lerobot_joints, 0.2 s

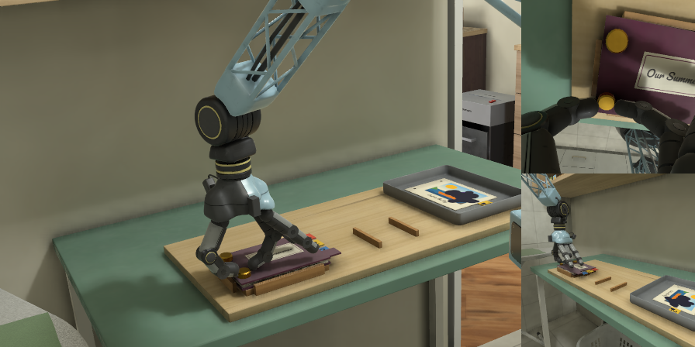R joints -87 44 -32 98 31 46 105, 355 625 56, 0 0 -100, 44 -90 0, 20, tips 0 -25 158, 30 126 155, 0 18 161, -30 127 155. Torso joints 474. Camera -702 654 574, 95 -6 -31, -10 -99 -9
{"j1.pos": -87.3, "j2.pos": 44.4, "j3.pos": -31.8, "j4.pos": 98.4, "j5.pos": 30.6, "j6.pos": 46.4, "j7.pos": 104.7, "grip.pos": 13, "thumb_x.pos": 0.0, "thumb_y.pos": -24.7, "thumb_z.pos": 157.8, "index_x.pos": 30.3, "index_y.pos": 126.3, "index_z.pos": 155.5, "middle_x.pos": 0.0, "middle_y.pos": 18.4, "middle_z.pos": 160.6, "ring_x.pos": -30.3, "ring_y.pos": 126.9, "ring_z.pos": 154.9, "t1.pos": 474.4}

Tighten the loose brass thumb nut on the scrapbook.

{"j1.pos": -82.9, "j2.pos": 42.6, "j3.pos": -25.2, "j4.pos": 98.4, "j5.pos": 24.1, "j6.pos": 44.6, "j7.pos": 83.2, "grip.pos": 21, "thumb_x.pos": 0.0, "thumb_y.pos": -29.9, "thumb_z.pos": 157.9, "index_x.pos": 30.3, "index_y.pos": 125.3, "index_z.pos": 156.5, "middle_x.pos": 0.0, "middle_y.pos": 26.4, "middle_z.pos": 160.6, "ring_x.pos": -30.3, "ring_y.pos": 126.6, "ring_z.pos": 155.3, "t1.pos": 474.5}
